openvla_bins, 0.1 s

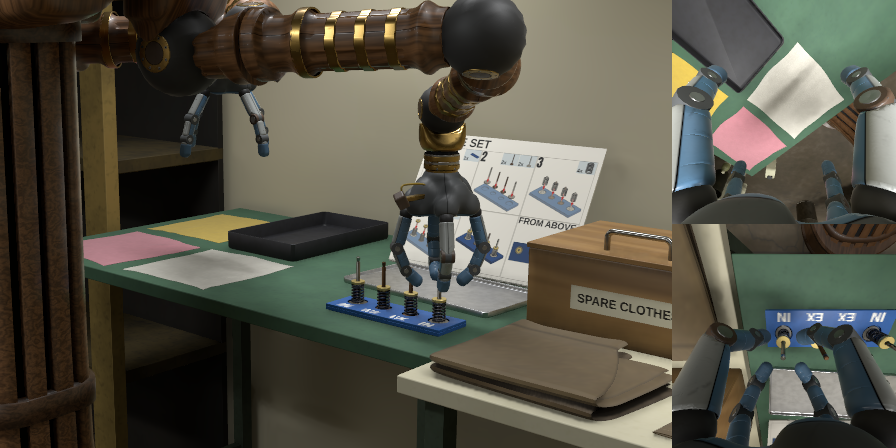R 175 87 1827, 0 98 19, -6 -19 98, 58, tips 0 -39 179, 38 0 179, 0 38 179, -38 0 179. L -229 -166 2248, 0 98 20, 75 13 -65, 195, tips 0 110 179, 110 0 179, 0 -110 179, -110 0 179. Base. Camera 1377, 0 -98 -20

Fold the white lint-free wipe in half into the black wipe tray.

128 118 126 128 128 128 83 128 128 128 128 128 128 128 128 128 128 128 128 128 128 128 128 128 128 255 128 128 128 128 128 128 128 128 128 128 128 128 128 128 128
